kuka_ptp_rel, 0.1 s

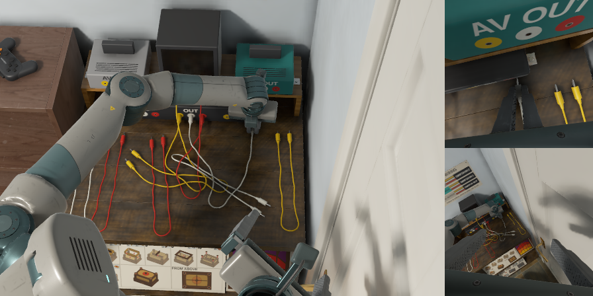R joints 35 137 30 125 -30 64 -126, 305 -223 676, 66 30 -69, 5 -93 -36, 128. L joints 83 20 -109 54 -98 64 -106, 817 246 15, 21 14 -97, 56 -83 0, 11. Torso joints 791. Base. Camera -41 -419 1527, 41 38 -83, 66 -75 -1

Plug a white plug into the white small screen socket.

L: PTP_REL {A1 1.11, A2 0.68, A3 0.01, A4 2.02, A5 -0.03, A6 0.89, A7 1.03}
L: GRIP(0.2)
